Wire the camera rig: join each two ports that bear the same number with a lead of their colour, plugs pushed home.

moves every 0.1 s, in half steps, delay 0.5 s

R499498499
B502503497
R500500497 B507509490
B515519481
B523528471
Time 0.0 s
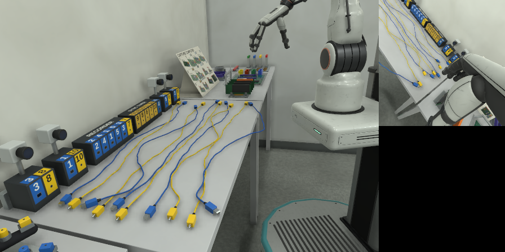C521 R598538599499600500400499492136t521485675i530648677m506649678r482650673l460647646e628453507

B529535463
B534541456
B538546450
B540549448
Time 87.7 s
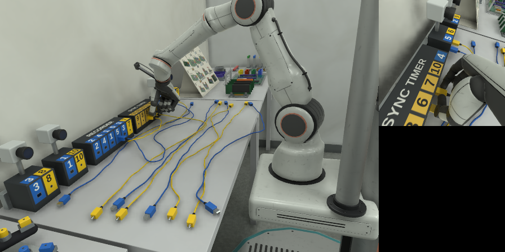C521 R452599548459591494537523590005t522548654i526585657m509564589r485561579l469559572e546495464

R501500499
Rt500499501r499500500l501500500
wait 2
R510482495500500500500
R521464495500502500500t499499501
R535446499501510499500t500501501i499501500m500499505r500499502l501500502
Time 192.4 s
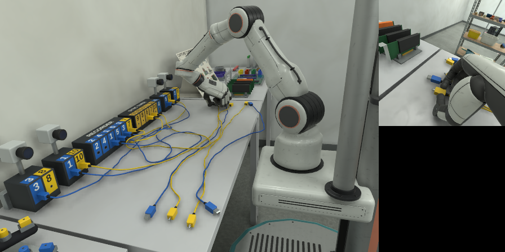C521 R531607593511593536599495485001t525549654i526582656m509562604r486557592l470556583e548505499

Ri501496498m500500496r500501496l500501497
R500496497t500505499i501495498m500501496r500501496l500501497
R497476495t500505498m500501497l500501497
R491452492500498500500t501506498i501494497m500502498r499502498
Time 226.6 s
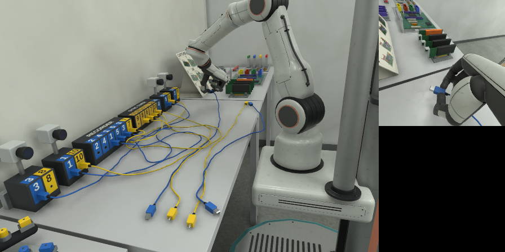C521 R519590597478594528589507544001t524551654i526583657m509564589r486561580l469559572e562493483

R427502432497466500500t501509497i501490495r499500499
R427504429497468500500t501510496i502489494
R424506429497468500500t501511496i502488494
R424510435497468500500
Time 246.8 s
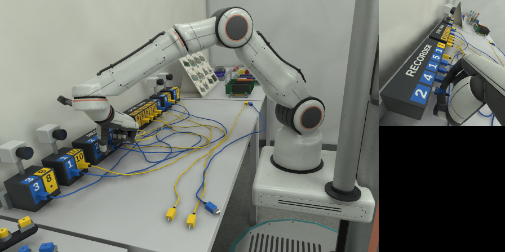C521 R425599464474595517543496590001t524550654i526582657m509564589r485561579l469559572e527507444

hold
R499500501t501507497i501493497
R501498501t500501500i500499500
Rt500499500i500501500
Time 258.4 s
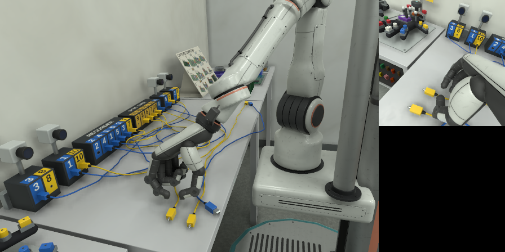C521 R483601389494593464404505528008t524545654i525588656m508562605r486557594l470556585e588487462

R499498501
hold
R499500501
hold
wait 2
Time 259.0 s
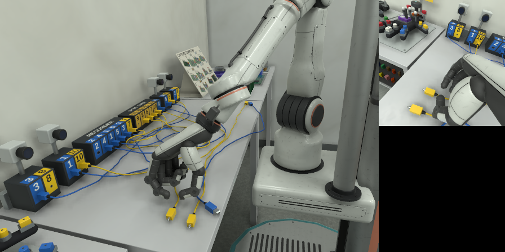C521 R483601389494593463404505528008t524545654i525588656m508562605r486557594l470556585e588487462

R498502487
R494508476
R493518472
R494524476
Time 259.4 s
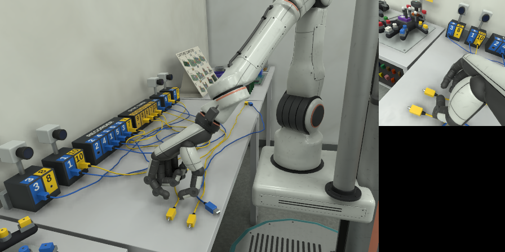C521 R483601389494593463404505528008t524545654i525588656m508562605r486557594l470556585e588487461

R498524485
R500520494
R501510501
hold
hold
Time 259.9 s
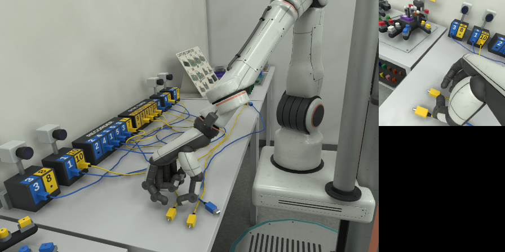C521 R482603385494593463404505528008t524545654i525588656m508562605r486557594l470556585e584486458

hold
Rt501504500i500497500
Rt500507500i500495500
Rt500506500i500495500
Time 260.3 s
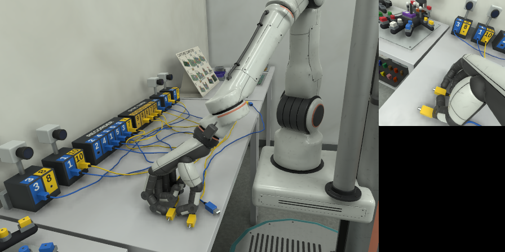C521 R481608383494593463404505528008t524545654i525588656m508562605r486557594l470556585e580486455

Ri500495500
R500500503t500499499i500498499
Rt501502498i501495497m500500497r500501497l500500497
R501500501t501506496i501493495m500500495r500500496l501500496
Rt501507497i501493496r500500496
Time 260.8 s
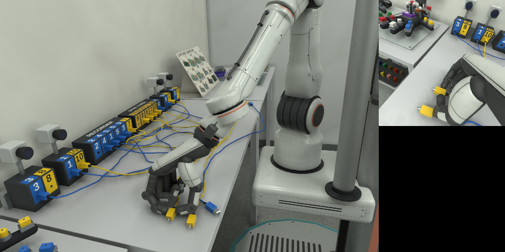C521 R481608383494593463404505528005t524547654i525587657m508562605r486557594l470556585e580486455

Rt501508497i501492497m500500495r500500496l501501496
Rm500500496r500500496
Rm500500496r500501496l500501497
Rm500500496r499501496l500501497
Rm500500496r499501496l500501497
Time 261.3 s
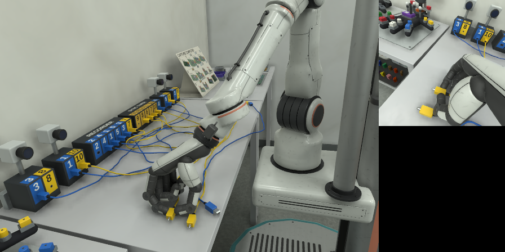C521 R481608383494593463404505528001t525550654i526583656m509561602r486557591l470556582e580486455

R499494501t501509497i502491496m500500496r500501496l500501497
R495476503t501511496i502489495m500501496r500501497l500501497
R489454506500502500500i502489494r500502497
R475438510499510499500t501512495i502488494m500502498l500501498
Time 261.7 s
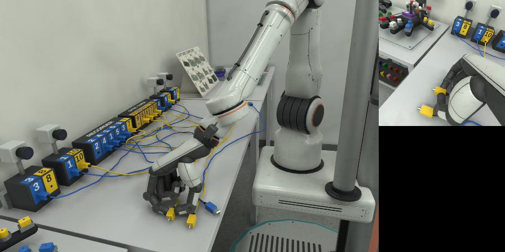C521 R481608383494593463404505528000t525551653i526583656m509562597r486557586l470557578e580486455

R461436513499520499500r499502499
R453454517497528497500
R450478517496534499500
R448492516496538499500
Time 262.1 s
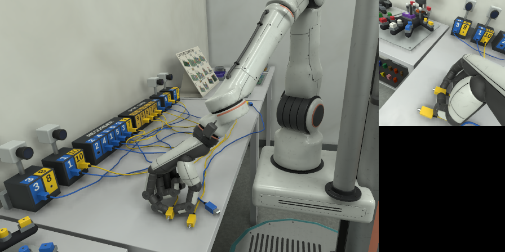C521 R481606383494593463404505528000t525551654i526583656m509562591r486559581l469558574e581486456

R451498515496538499500
R451500515497536500500
R451500515497536500500
R451500515496538499500
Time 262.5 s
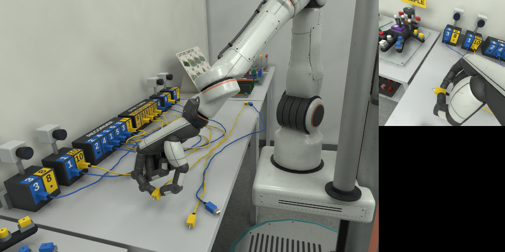C521 R473594385490592462409507540001t524551654i525583657m509564589r486560580l469559572e582486457

R453500517496538499500
R451500515497536500500
R451500515497536500500
R451500515497538497500
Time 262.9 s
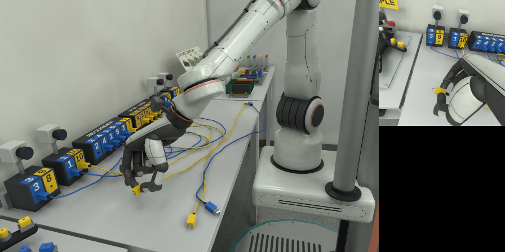C521 R462593388481591463423510564001t524551654i525583657m509564589r485561580l469559572e574487451

R451500515497538497500
R451498515496536499500
R451498513497536500500
R451498513497536500500
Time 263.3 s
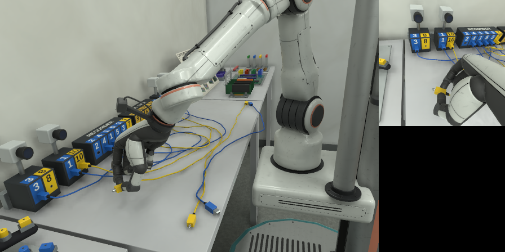C521 R451593392473590467444513582001t524551654i525583657m509564589r485561580l469559572e565489444

R453500514496536499500
R451500515496536499500
R450500514496536499500
R447504517496536499500
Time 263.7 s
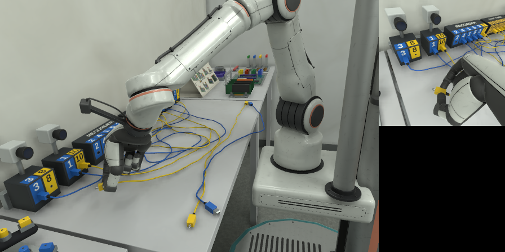C521 R439593395466590473469517594001t524551654i525583657m509564589r485561580l469559572e554493437

R444508517496534499500
R437514519497534500500
R435520522497532500500
R443524522497524500500
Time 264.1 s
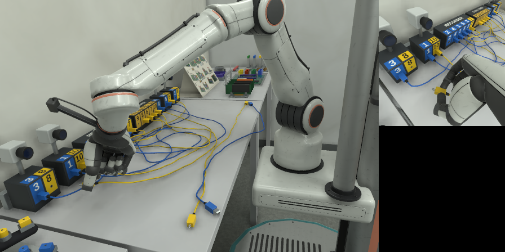C521 R428593398461590480496520598001t524551654i525583657m509564589r485561580l469559572e542500431

R454520518496516502500
R475510510
hold
hold
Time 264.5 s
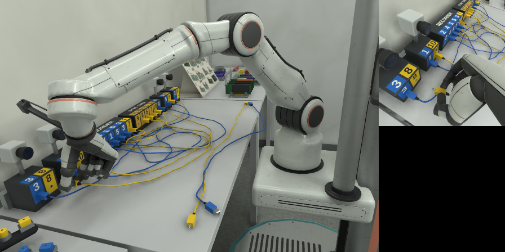C521 R415595402458590489523522595001t524551654i525583657m509564589r485561580l469559572e527513426

R503496500501500501500
hold
hold
hold
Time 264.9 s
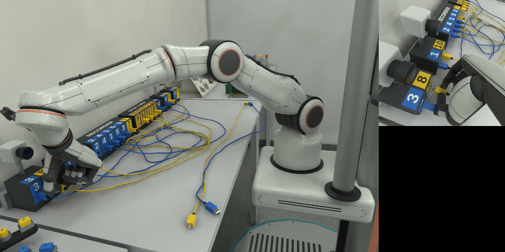C521 R405600405458590493536524590001t524552654i525583657m509564589r485561580l469559572e516525424

hold
R504496501
hold
Rt502511496i503487493r500501499
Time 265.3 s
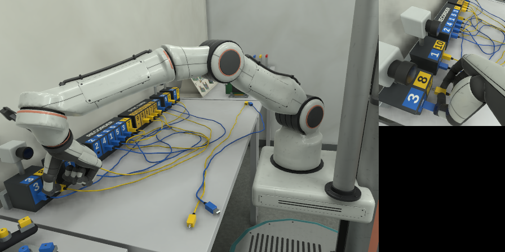C521 R405599405457590493536524590001t524552654i525583657m509564589r485561580l469559572e517525424

R503498500
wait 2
R501498501499504499500
R499498501497508500500
R497498503497508500500
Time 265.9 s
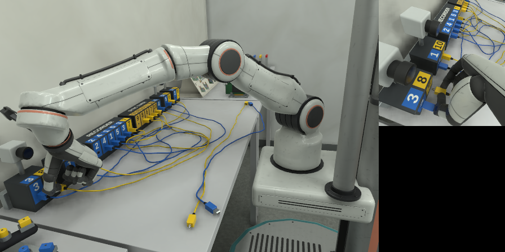C521 R405599405457590493536524590000t524552654i526583657m509564589r485561580l469559572e517525424

R497496503
R495496503500500500500
R495498503
R493500505
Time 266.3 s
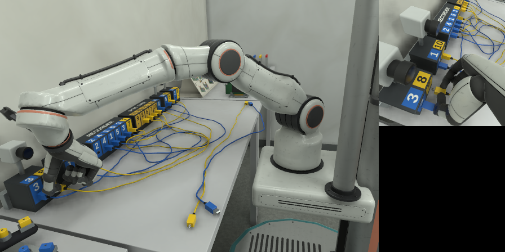C521 R405599405458590493537524590000t524552654i527583657m509564589r486561579l469559572e516525424

R493498505
hold
hold
hold
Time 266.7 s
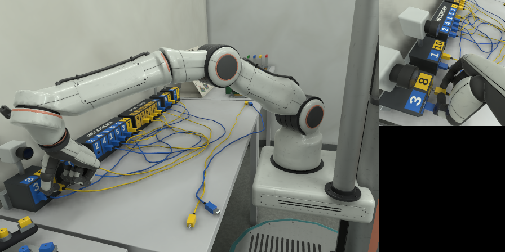C521 R404599406457590494540525588000t524552654i527583657m509564589r486561579l469559572e515528423

R499498501500500497500t503517492i503481489r500500501l501500501
R497496503498500496500t504521489i504477486
R496498504t504522489i503476485
R495496503r500500499
